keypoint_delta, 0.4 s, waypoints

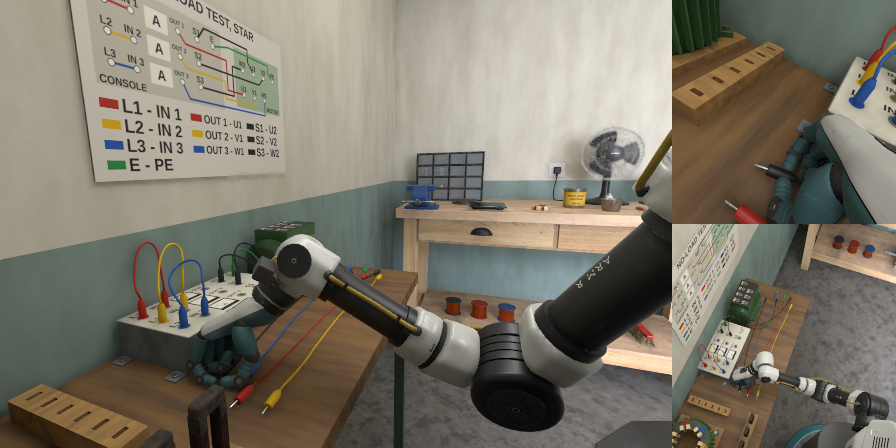R -174 312 429, -8 92 -38, -98 -1 20, 0, tips 19 35 104, 19 56 106, 6 44 71, -10 40 63, -21 39 56. Base. Camera 306, 0 17 99, 100 2 0

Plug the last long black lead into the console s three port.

R507477502501504509501503508t501517492i504484491m500500495r500500496l500501497 B500500500
